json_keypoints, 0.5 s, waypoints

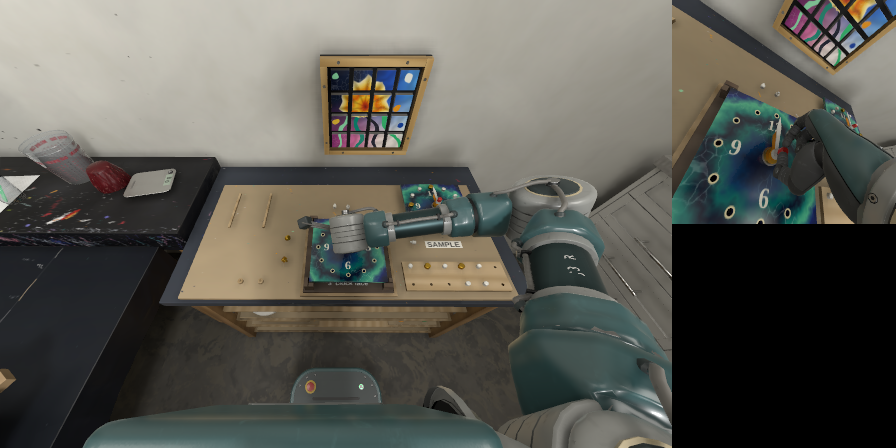R 475 -40 893, 0 0 -100, 96 -27 0, 2, tips 18 34 106, 18 58 108, 7 45 63, -10 42 56, -22 42 51. Base. Head 0 54. Camera 127 -3 1455, 59 0 -81, 0 -100 0
{"arm": {"points": [474.9, -40.1, 1012.7, 463.9, -36.7, 892.7, 485.3, -42.6, 892.7], "thumb": [17.8, 34.3, 105.9], "index": [18.3, 58.0, 108.1], "middle": [6.6, 44.9, 62.9], "ring": [-10.4, 42.1, 56.1], "little": [-22.1, 41.9, 50.6]}, "base": [0.0, 0.0, 0.000], "head": [-0.001, 0.941]}

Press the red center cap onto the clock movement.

{"arm": {"points": [475.0, -40.0, 1007.9, 464.6, -36.9, 888.0, 484.5, -42.3, 887.9], "thumb": [19.1, 43.7, 101.5], "index": [20.4, 49.0, 103.0], "middle": [6.6, 44.9, 62.8], "ring": [-10.2, 41.9, 56.4], "little": [-21.5, 41.5, 50.8]}, "base": [0.1, 0.1, 0.000]}
